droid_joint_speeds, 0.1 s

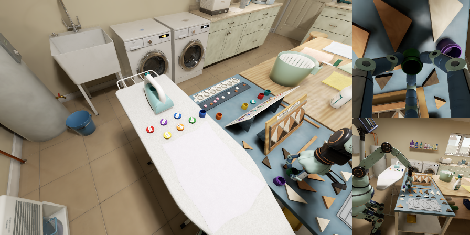R joints 5 31 94 1 45 -121, 508 -47 52, 0 0 -100, -42 91 0, 29, tips 0 -22 146, 20 11 146, -20 12 145. Torso joints 202. Base. Camera 38 256 665, 51 38 -77, 60 -80 0

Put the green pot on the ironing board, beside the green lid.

[-0.26, -0.34, 0.06, -0.06, 0.25, 0.13, 0.90, 0.000, 0.000, 0.000, 0.000, 0.000, 0.000, 0.000, 0.000, 0.000, 0.000, 0.000, 0.000, 0.00]
